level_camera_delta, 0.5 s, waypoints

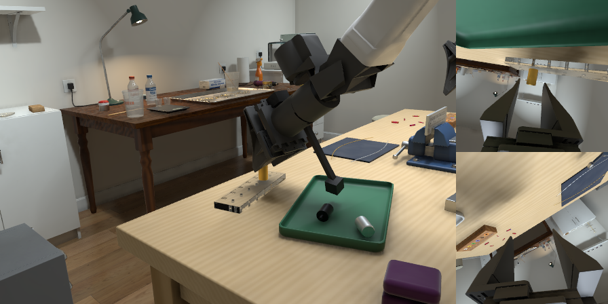R 557 148 946, -55 71 44, -81 -30 -51, 75. L 61 221 678, -49 57 66, -80 0 -60, 44. Camera 1115, -1 27 96, 100 5 0

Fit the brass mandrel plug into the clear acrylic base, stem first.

R500500500 L524438469487500490500
